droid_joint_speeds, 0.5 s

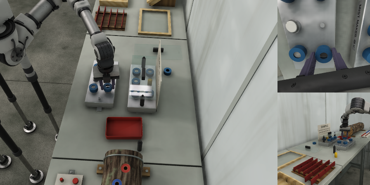R joints -82 108 98 127 80 73 -159, 601 133 74, 0 1 -100, 89 46 0, 41. Torso joints 629. Base. Camera 956 -529 968, -18 60 -78, 94 33 4

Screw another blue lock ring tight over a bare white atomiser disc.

[0.01, -0.04, 0.03, -0.01, 0.04, 0.00, 0.34, 0.69, 0.000, 0.000, 0.000, 0.000]
